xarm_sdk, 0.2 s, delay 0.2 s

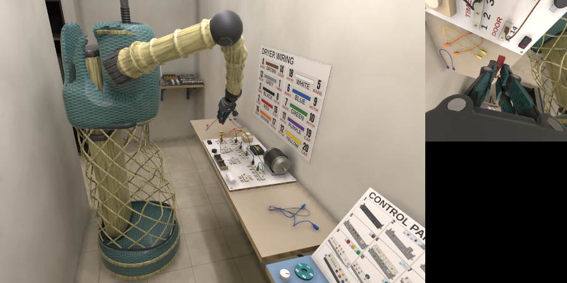R 539 34 1018, -20 50 -84, -93 -38 0, 11. Base. Camera 441 -1426 1589, 3 89 -45, 100 -2 3
arm.set_servo_cartesian([538.9, 33.6, 1018.1, -179.9, 32.8, -67.7])
arm.set_gripper_position(85)
base.move(0.0, 0.0, 0.0)

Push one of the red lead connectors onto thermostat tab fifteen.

arm.set_servo_cartesian([554.4, -25.1, 955.8, -179.8, 44.5, -74.9])
arm.set_gripper_position(67)
